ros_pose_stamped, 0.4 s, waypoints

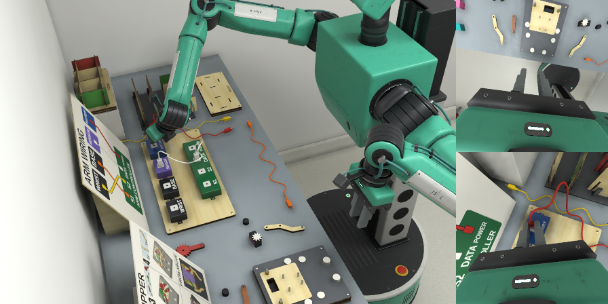R 695 -216 76, 31 -56 -77, -87 -49 1, 11. L 337 462 260, 14 -1 -99, -1 -100 1, 25. Base. Camera 802 1089 1143, -20 -72 -67, -95 32 -6
right_pose: {position: {x: 0.6949, y: -0.2156, z: 0.0756}, orientation: {x: 0.815, y: -0.472, z: 0.289, w: 0.174}}
right_gripper: {position: 0.0109}
left_pose: {position: {x: 0.3366, y: 0.4618, z: 0.2597}, orientation: {x: 0.998, y: -0.005, z: 0.070, w: 0.003}}
left_gripper: {position: 0.0249}
base: {forward: 0.0000, left: 0.0000, turn_left: 0.000}

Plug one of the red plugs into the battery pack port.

right_pose: {position: {x: 0.6947, y: -0.2151, z: 0.0658}, orientation: {x: 0.815, y: -0.471, z: 0.289, w: 0.173}}
right_gripper: {position: 0.0000}
left_pose: {position: {x: 0.3364, y: 0.4620, z: 0.2597}, orientation: {x: 0.998, y: -0.005, z: 0.070, w: 0.003}}
